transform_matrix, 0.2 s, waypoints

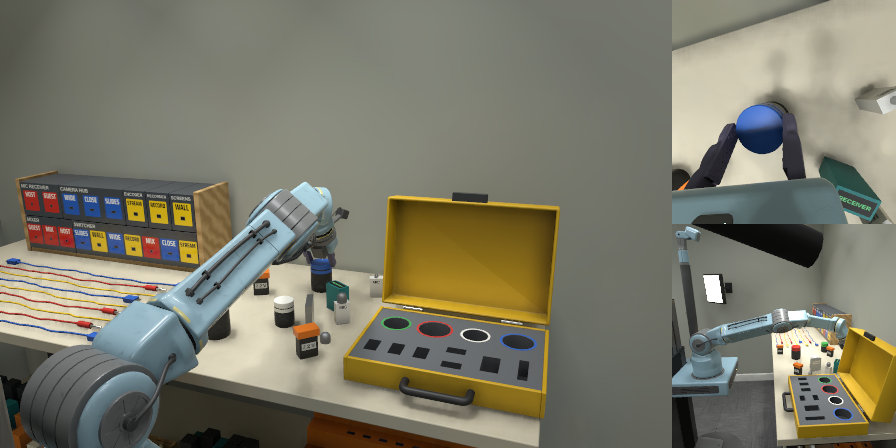R 858 43 78, 50 0 -86, -1 -100 0, 52. Base. Camera -336 -465 544, 89 37 -27, 38 -93 -2
matrix: 0.865 -0.006 0.502 0.858 -0.007 -1.000 0.000 0.043 0.502 -0.004 -0.865 0.078; gripper: 0.052
base: 0.000 0.000 0.000

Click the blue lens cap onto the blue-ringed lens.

matrix: 0.868 -0.006 0.497 0.858 -0.005 -1.000 -0.004 0.043 0.497 0.001 -0.868 0.059; gripper: 0.043
base: 0.000 0.000 -0.001
